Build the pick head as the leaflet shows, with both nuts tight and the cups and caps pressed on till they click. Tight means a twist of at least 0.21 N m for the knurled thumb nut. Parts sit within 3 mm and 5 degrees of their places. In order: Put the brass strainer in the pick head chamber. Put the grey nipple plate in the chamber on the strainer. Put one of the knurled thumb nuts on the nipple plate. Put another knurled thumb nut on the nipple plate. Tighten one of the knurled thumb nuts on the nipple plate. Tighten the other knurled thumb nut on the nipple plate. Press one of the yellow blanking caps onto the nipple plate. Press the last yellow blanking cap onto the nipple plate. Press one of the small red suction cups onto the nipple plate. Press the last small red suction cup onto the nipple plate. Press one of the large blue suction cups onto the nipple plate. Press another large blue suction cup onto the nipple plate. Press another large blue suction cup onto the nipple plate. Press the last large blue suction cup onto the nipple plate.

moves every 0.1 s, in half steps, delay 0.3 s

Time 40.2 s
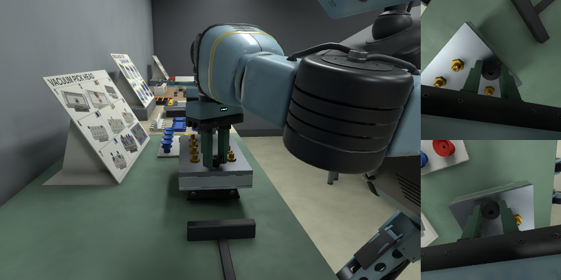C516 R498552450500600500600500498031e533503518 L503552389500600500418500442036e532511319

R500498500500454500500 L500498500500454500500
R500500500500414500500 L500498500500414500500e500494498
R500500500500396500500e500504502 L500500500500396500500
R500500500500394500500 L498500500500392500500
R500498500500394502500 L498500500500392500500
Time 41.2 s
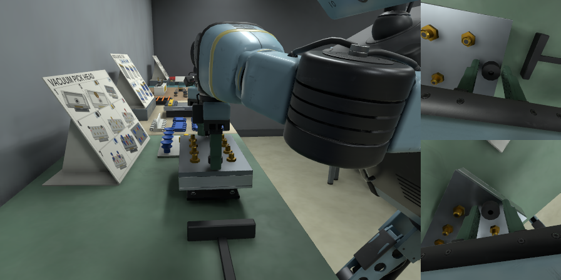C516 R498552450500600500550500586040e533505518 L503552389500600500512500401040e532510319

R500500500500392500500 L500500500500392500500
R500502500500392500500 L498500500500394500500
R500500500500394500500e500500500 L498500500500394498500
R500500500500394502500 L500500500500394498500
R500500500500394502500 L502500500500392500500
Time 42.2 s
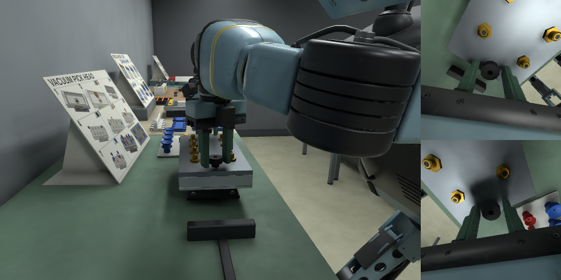C516 R498552450500600500400500505040e532508518 L504552389500600500582500557040e532507318

R500500500500394502500 L500500500500392500500
R500500500500392500500 L500500500498392500500
R500500500502392500500 L500500500500392500500
R500500500502394500500e500498500 L500500500500394500500e500488502
R500500500500394500500 L500500500500394498500
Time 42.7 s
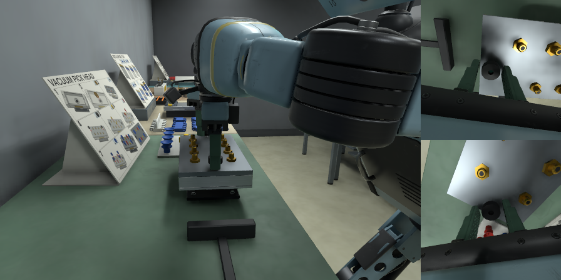C516 R498552450499600500444500417040e532509518 L503552389500600500494500600040e533505318

R500500500500394500500 L500500502500392498500
R500500500500394500500 L500500500500392500500
R500500500500402500500 L500500500500402500500
R500500500500438502500 L500500500500438500500
L500500500
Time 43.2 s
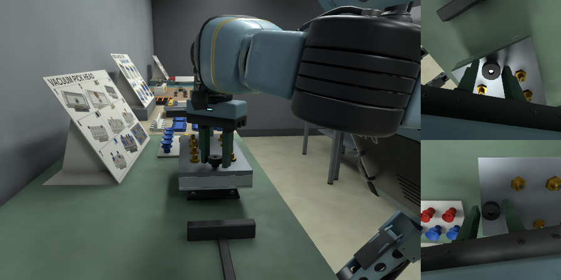C516 R498552450500600500542500409040e532511518 L503552389500600500411500546040e533503318

hold
R500500500500500500492 L500500500500500498492
hold
R500500500500500500492 L500500500500500500492
hold
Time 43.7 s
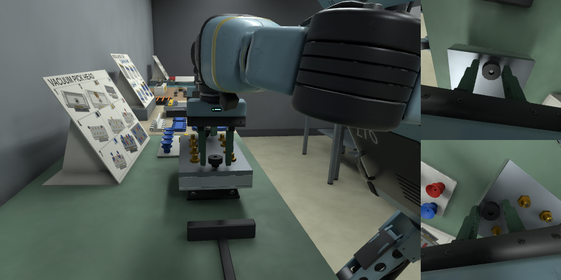C516 R498552450500600500579500438040e532512518 L503552389500600500400500500040e533502318

hold
hold
R500500500500500500492 L500500500500502500492
hold
hold
R500500500500546498500e500490500 L500500500500544502500
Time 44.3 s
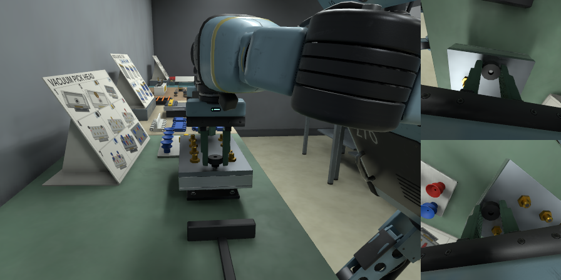C516 R498552450500600500579500439029e532512518 L503552389500600500400500500029e533502318

R500500500500592498500 L500500500500590502500e500498500
R500500500500606500500 L500500500500606502500
R500500500500606500500 L500500500500606502500
R500500500500608498500 L500500500502608502500
R500500500498608500500e500492498 L500500500502608502500
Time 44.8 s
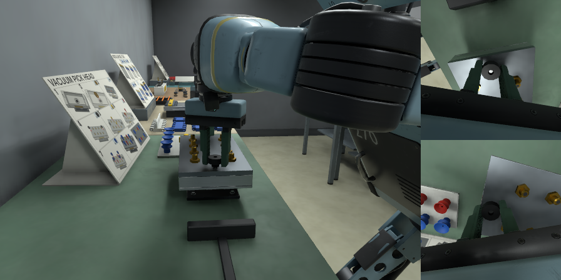C516 R498552450500600500545500411029e532510518 L503552389500600500410500543029e533502318

R500500500498608500500 L500500500500608500500
R500500500498606500500 L500500500502606500500
R500500500498606500500 L500500500502606502500
R500500500498608500500e502494502 L500500500500606502500
R500500500498608500500 L500498502500608500500
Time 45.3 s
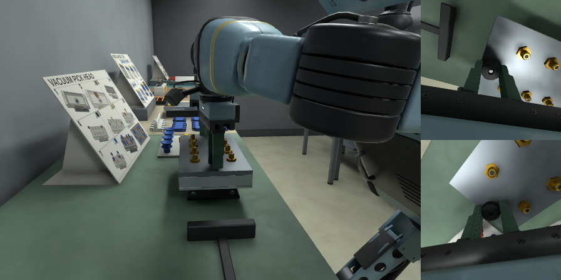C516 R498552449500600500447500415029e532509518 L503552389500600500490500599029e533504318

R500500500500606500500 L500498502500608500500
R500500500500606500500 L500498502502606500500
R500498500498608500500e503490504 L500498502502606500500e500502500
R502498500498608500500 L500498502502608500500
R502498500500608500500 L500498502502608500500
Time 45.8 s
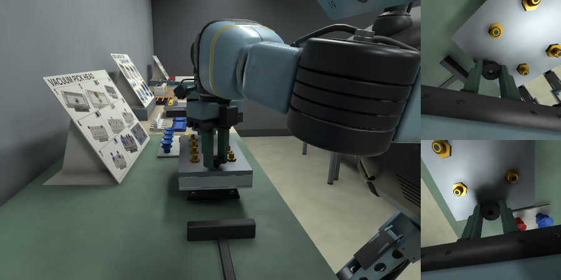C516 R498552449500600501400500501029e532508518 L503552389500600500580500561029e532507318

R502498500500606498500 L502498502502606502500
R502498500498606498500e500492498 L502498502502608502500
R502498500498608500500 L502498502500608500500
R502498500498608500500 L502498502500608500500
R502498500498606498500e502494502 L502498502502606500500
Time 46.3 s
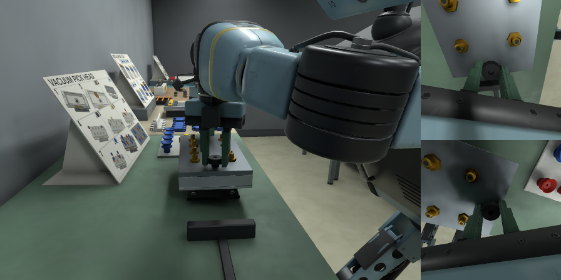C516 R498552449500600500449500586029e532507518 L503552389500600500593500464029e532509318

R502498500498608498500 L502498502502608500500
R502498500498608500500 L502498500502608500500
R502498500500606500500e502490500 L502498500502606500500e500498500
R502498500500606500500 L502498500502606500500
R502498500498606500500 L502498500502606500500
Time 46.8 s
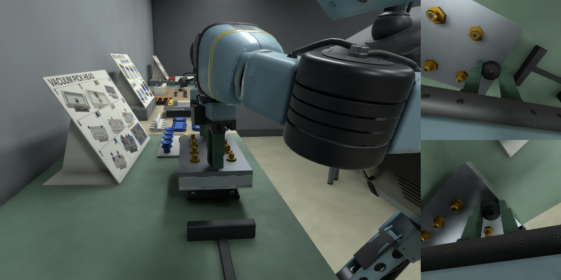C516 R498553450500600500548500588029e533505518 L503552389500600500517500401029e532510319

R500498500498608500500 L502498500502608500500
R500498500500600500511e500490500 L502498500502600500511
R500498500500562500500 L502498500500560500500
L500498500500520500500
L500502500500504500500
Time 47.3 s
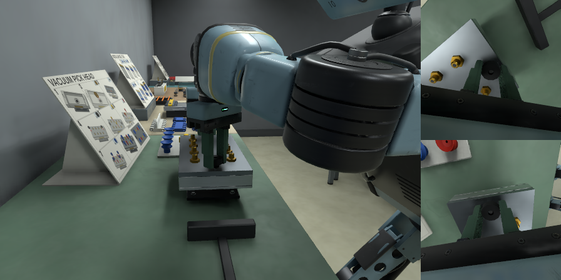C516 R498553450500600500600500506029e533504518 L503552389500600500425500434029e532511319

R500500500500492500500 L500500500500492500500
R500500500500454500500 L500500500500454500500
R502500500500414500500 L500500500500414500500
R500500500500398500500 L500500500500396500500
R500500500500394500500e498502498 L500500500500392500500e500490500
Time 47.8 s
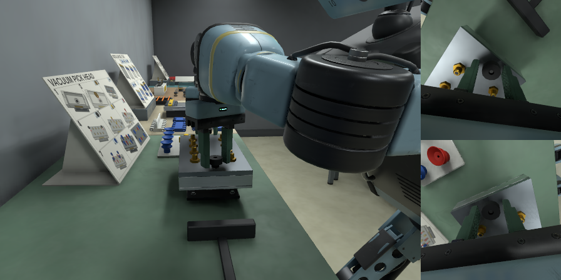C516 R498552450500600500600500495040e533503518 L503552389500600500419500442040e532511319

R500500500502392500500 L500500500500392500500
R500500500500392502500 L500500500500394500500
R500500498500392502500 L500500500500392498500
R500502500502394500500e498502498 L500500500500392498500
R500500500500394500500 L500500500500394500500
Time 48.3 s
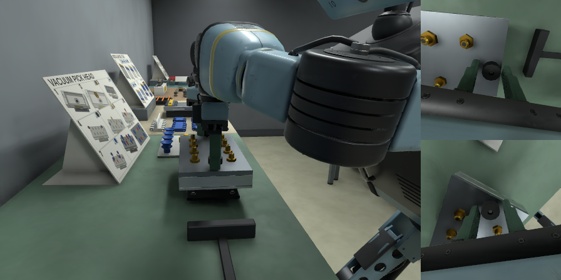C516 R498552450500600500559500581040e533504518 L503552389500600500504500400040e532510318

R500500500500394500500 L500500498500394500500
R500502502500394500500 L500502500500392500500
R500500500500394502500e500500500 L500500500500392500500
R500500500500394502500 L500500500500392500500e500492500
R500500500500392500500 L500500500500392500500
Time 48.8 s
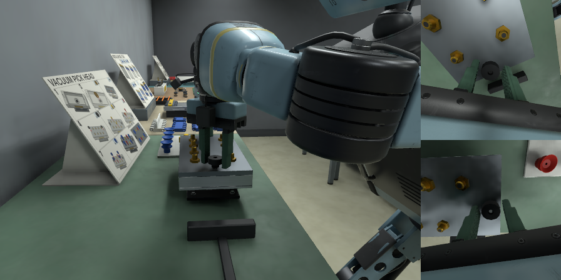C516 R498552449500600500462500593040e532506518 L503552389500600500588500452040e532509318

R500500500500392500500 L500500500500394500500
R500500500500394500500 L500500500500394500500
R500500500500394500500 L500500500500392500500
R500500500500394502500e500500500 L500500500500392500500e502490496
R500500500500394502500 L500500500500394498500
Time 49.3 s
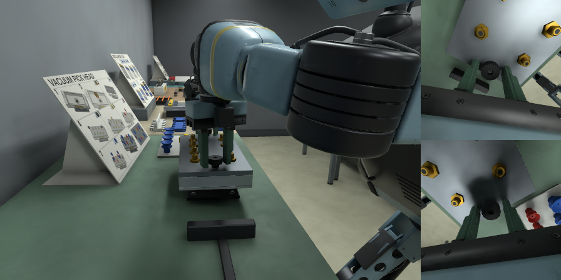C516 R498552450500600500401500515040e532508518 L503552389500600500587500550040e532508318

R500500500500394500500 L500500500500394498500
R500502500502392500500 L500500500500392500500
R500502500502394500500e498500498 L500500500500394500500
R500500500500394500500 L500500500500394500500
R500498500500394500500 L500500500500392500500
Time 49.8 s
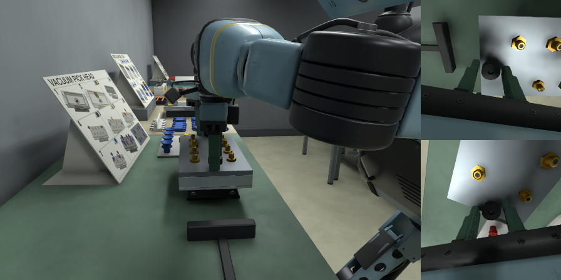C516 R498553450500600500435500424040e532509518 L503552389500600500501500600040e532506318

R500500500500392500500 L500500500500392498500e502484500
R500502500500392500500 L500500500500394498500
R500500500500394502500 L500500500500392500500
R500500500500402502500e500500500 L500500500500400500500
R500500500500438500500 L500500500500438498500
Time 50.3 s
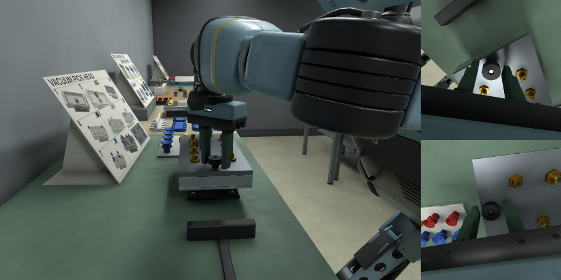C516 R498553449500600500532500405040e532511518 L503552389500600500415500553040e533503318

L500500500
L500500502500498500500
R500500500500500500492 L500500502500500500492
L500500500
L500500500500500500492
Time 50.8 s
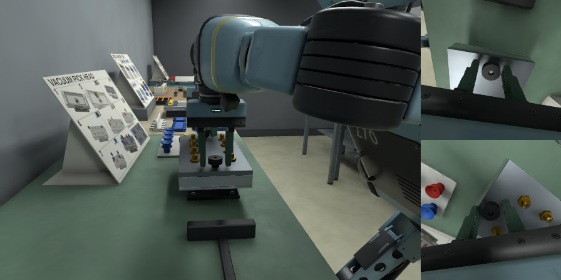C516 R498553449500600500578500438040e532511518 L503552389500600500400500497040e533502318

R500500500500500500492
L500500500500500500492
R500500500500500500492
L500500500500500500492
hold
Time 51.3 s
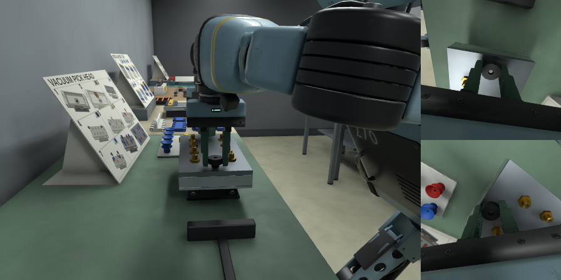C516 R498553450500600500579500438028e532511518 L503552389500600500400500497028e533502318

hold
R500500500500546500500 L500500500500546500500
R500500500500592500500 L500500500500592502500
R500500500500606500500e502492502 L500500500500606502500
R500500500500606500500 L500500500500608502500
R500500500500606498500 L500500500500608502500
R500500500500608498500 L500500500500608502500
R500500500500608500500 L500500500502608500500e500500500
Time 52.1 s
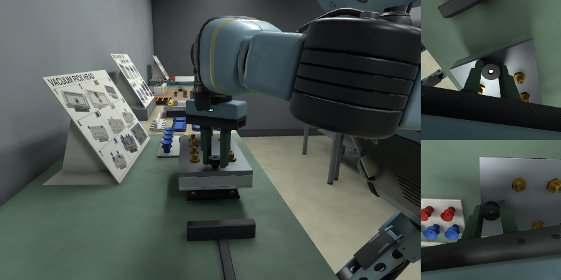C516 R498553450500600500525500403028e532510518 L503552389500600500419500558028e533503318

R500500500500606500500 L500500500502608500500
R500500500500606500500e502494502 L500500500502606502500
R500500500500608500500 L500500500502606500500
R500500500498606500500 L500500502500608500500
R500500500498606500500e503490504 L500500502500608500500
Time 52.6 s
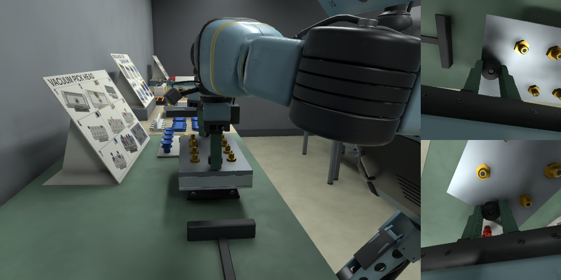C516 R498553449500600500430500428028e532510518 L503552389500600500508500600028e533505318

R500500500500608500500 L500500502502608500500
R500500500500608498500 L500500502502608500500
R502500500498606498500 L500500502500608500500
R502498500498606500500 L500500502502608500500e500498502
R502498500500606500500 L500500502502608500500
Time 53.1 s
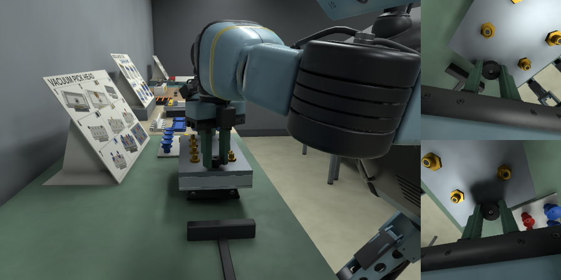C516 R498553449500600500403500522028e532508518 L503552389500600500590500544028e532508318

R502498500500608498500 L502500502502608502500
R502498500498608498500e502494502 L502500502500606500500
R502498500498606500500 L502500502500606500500
R502498500500606500500 L502498502502608500500
R502498500498606500500e502490500 L502498502502608500500
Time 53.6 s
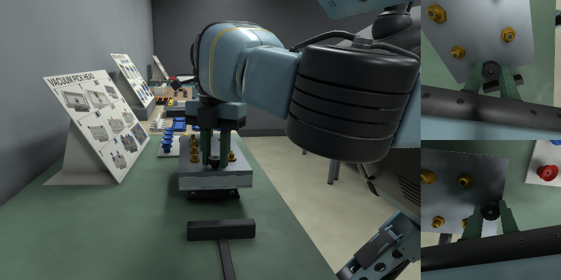C516 R498553449500600500469500595028e532507518 L503552389500600500584500446028e532509318

R502498500498608500500 L502498502502608500500
R502498500500608500500 L502498502502608500500
R502498500500606500500 L502498500502608500500
R502498500498606500500e502488502 L502498500502608500500
R502498500498608500500 L502498500502608500500
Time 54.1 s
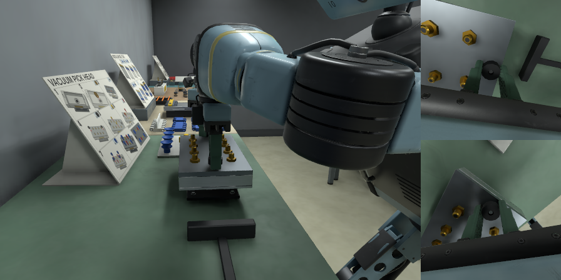C516 R498553450500600500565500576028e533505518 L503552389500600500497500400028e532510319

R500498500500600498512 L502498500500600500512e500494500
R500498500500562498500 L502498500500562500500
hold
L500502500500502500500
R500500500500492500500 L500502500500492500500
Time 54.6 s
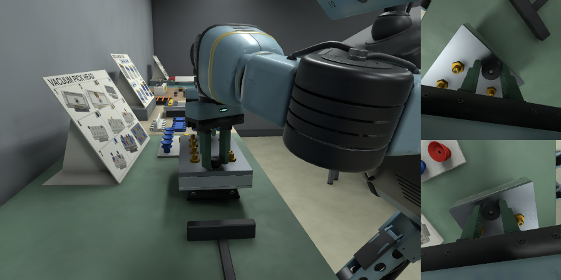C516 R498553450500600500600500491038e533503518 L503552389500600500416500446040e532511319

R500500500500454500500 L500500500500454500500
R500500500500414500500 L500500500500414500500
R500502500500398502500 L500500500500396500500
R500502500500394502500e500500500 L500500500500394500500
R500500500500392500500 L500500498500392498500
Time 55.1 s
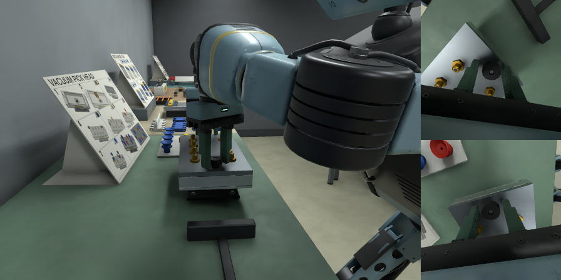C516 R498553450500600500599500512040e533503518 L503552389500600500429500429040e532511319

R500498500500392500500 L500500498500392498500
R500502500502394502500 L500502500500392500500
R500500500502394502500 L500500500500394500500
R502500500500392500500 L500500500500394500500
R500500500500394500500e500500500 L500500500500392500500
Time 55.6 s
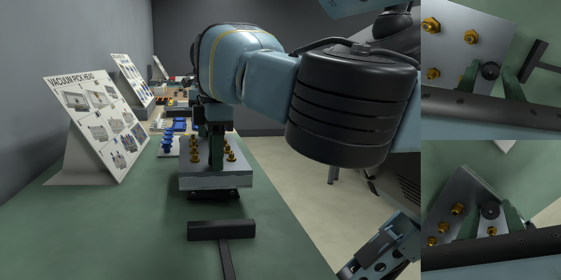C516 R498553450500600500542500591040e533505518 L503552389500600500524500403040e532510318

R500500500500394500500 L500500500500392500500
R500500500500394500500 L500500500500394498500e500492500
R500502500500392500500 L500500500500392498500
R500500500500392502500e500502500 L500498500500392500500
R500498500500394502500 L500500500500394500500
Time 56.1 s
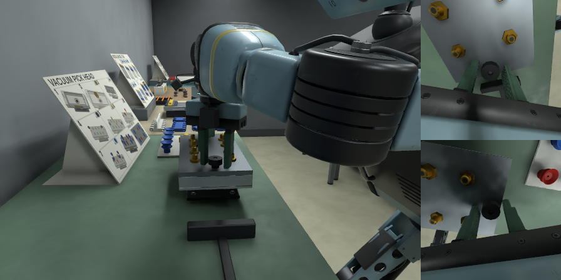C516 R498553450500600500444500583040e533506518 L503552389500600500595500470040e532509318

R500500500500394500500 L500500500500394500500
R500502500500394500500 L500500500500394500500
R500502500500394500500e500500500 L500500500500392500500
R500500500500394500500 L500500500500392500500
R500498500500392502500 L500500500500392500500
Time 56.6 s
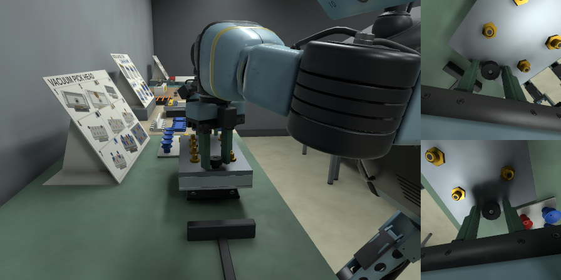C516 R498553449500600500400500495040e532508518 L503552389500600500575500566040e532508318

R500500500500392502500 L500502500500394498500e500490502
R500500500502394500500 L500500502500394498500
R500500500502394500500e500500500 L500498500500392500500
R500500500500392500500 L500498500500392500500
R500502500500392500500 L500502500500392498500
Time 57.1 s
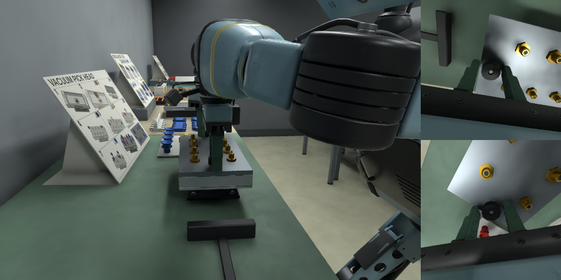C516 R498553450500600500452500412040e532510518 L503553389500600500482500598040e533506318

R500502500500394500500 L500502500500392498500
R500500500500394502500e500500500 L500500500500394500500
R500500500500400502500 L500500500500402500500
R500500500502438500500 L500500500500438498500
hold
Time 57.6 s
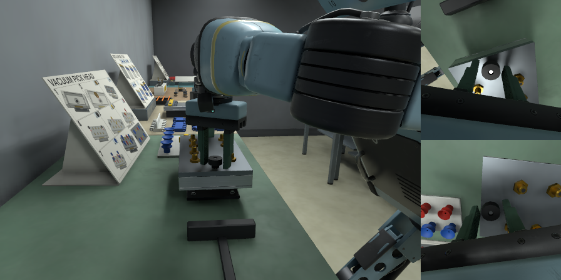C516 R498553449500600500550500413040e532511518 L503553389500600500406500535040e533504318

R500500500500498500500 L500500500500498500500
R500500500500500500492 L500500500500500500492
hold
R500500500500502500492
L500500500500500500492
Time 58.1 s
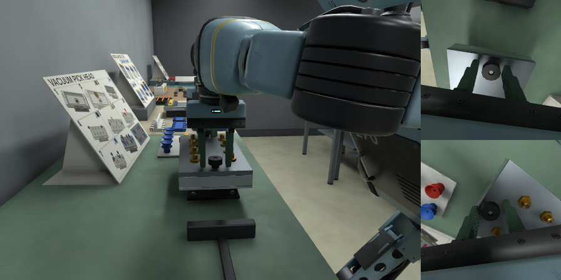C516 R498553449500600500579500438040e532511518 L503553389500600500400500498040e533503318

R500500500500500500492
L500500500500500500492
hold
L500500500500500500492
hold
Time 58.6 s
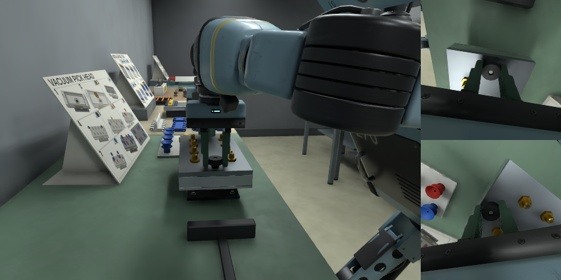C516 R498553450500600500578500438027e532511518 L503553389500600500400500498027e533503318

hold
R500500500500546500500 L500500500500546502500
R500500500500590500500 L500500500500592502500
R500500500498604500500e503492504 L500500500500606500500
R500500500498606500500 L500500500500606500500
R500500500498608500500 L500500500500608502500e500500500
R500500500498608500500 L500500500500608502500
R500500500498606500500 L500500500500606500500
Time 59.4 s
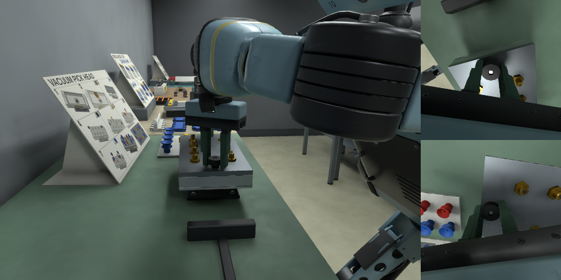C516 R498553450500600500535500406027e532511518 L503553389500600500414500551027e533504318

R500498500498606500500 L500500500500608500500
R500498500498606500500e502494502 L500500500502608500500
R500498500498608500500 L500500500502608500500
R500498500498608500500 L500500500502608500500
R500498500498608500500e503492504 L500500502500608500500
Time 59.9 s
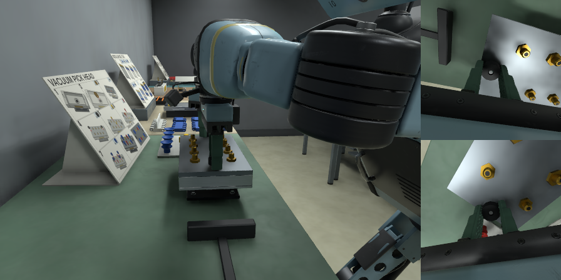C516 R498553449500600501438500421027e532510518 L503553389500600500499500600027e532506318

R500498500498606500500 L500500502500606500500
R500498500498606500500 L500498502502608502500
R502498500498608500500 L500498502502608500500
R502498500498608500500e503492504 L500498500500608500500
R502498500498606500500 L502498500500606500500e500498500
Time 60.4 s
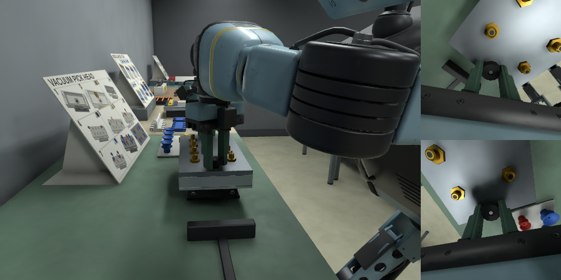C516 R498553449500600501401500512027e532508518 L503553389500600499585500553027e532508318

R502498500498606500500 L502498500502606500500
R502498500498608500500 L502498502502608500500
R502498500498606500500 L502498502500608502500
R502498500498606500500 L502498502502608502500
R502498500498608500500e500490498 L502498500502608500500
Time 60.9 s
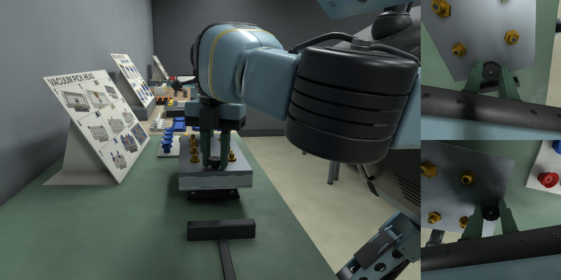C516 R498553449500600500458500591027e532507518 L503553389500600500589500454027e532509318

R502498500498606500500 L502498500502608500500
R502498500498606500500 L502498500502608500500
R502498500498608500500 L502498500502608500500e500500500
R502498500498606500500 L502498500502606500500
R502498498498606500500e503486504 L502498500502606500500
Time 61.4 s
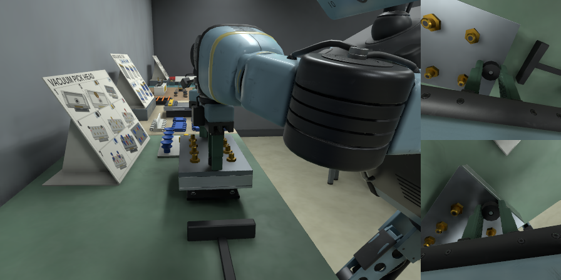C516 R498553450500600501556499583027e533505518 L503553389500600499507499400027e532511318

R500498498498600500513 L502498500500600500513
R500496498498562500500 L502498500500562500500
L502498500500522500500
R500500502500504500500 L500500500
R500502502500494500500 L498500500500492500500
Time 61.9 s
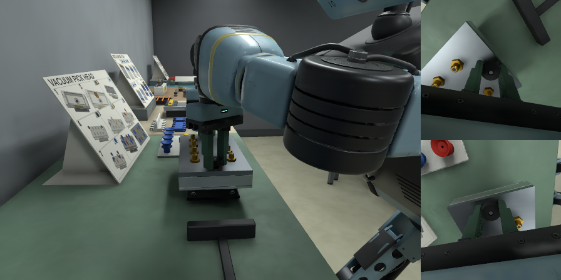C516 R498553450500600501600500498031e533503518 L503553389500600500419500441028e532511319

R500502500500454500500 L498500500500454500500
R500500500500412500500 L500500500500414500500
R500500500500396500500 L500500500500396500500e500494500
R500500500500394502500 L500500500500392500500
R500500500500392502500e500500500 L500500500500392500500
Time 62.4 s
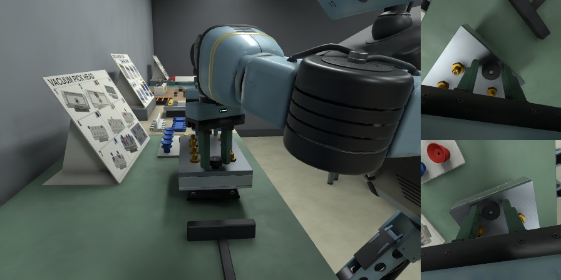C516 R498553450500600500600500503040e533503518 L503553389500600500422500437040e532511319

R500500500502392500500 L500502500500392498500
R500500500500394500500 L500502500500392498500
R500502500500394500500 L500502500500394500500
R500500500500394502500 L500500500500394500500e503488494
R500500500500394502500 L500498500500392500500
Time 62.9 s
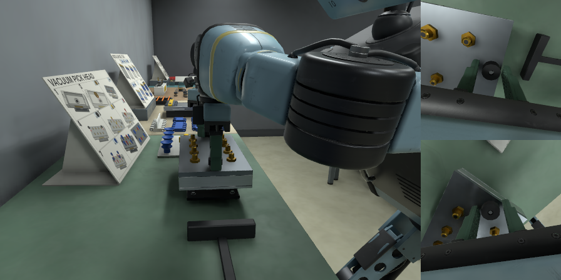C516 R498553450500600500550500587040e533505518 L503553389500600500513500401040e532510319

R500500500500394500500e500500500 L500498500500392500500
R500500500500392500500 L500500500500394500500
R500500500500392502500 L500500500500392500500
R500502500500392502500 L500502500500392500500
R500500500502392500500 L500500500500392500500
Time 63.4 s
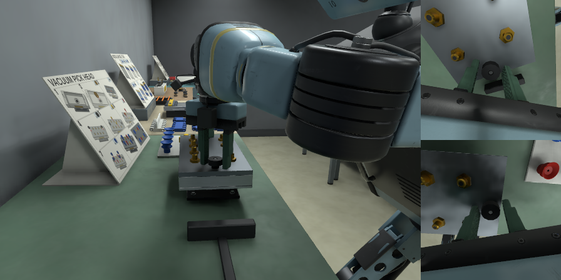C516 R498553450500600500453500588040e533507518 L503553389500600500592500460040e532508318

R500500500502394500500e498500498 L500500500500394500500
R500500500500394500500 L500500500500394500500
R500500500500394500500 L500500500500392498500
R500500500500394500500 L500500500500392498500
R500500500500392500500e500498500 L500500500500392500500
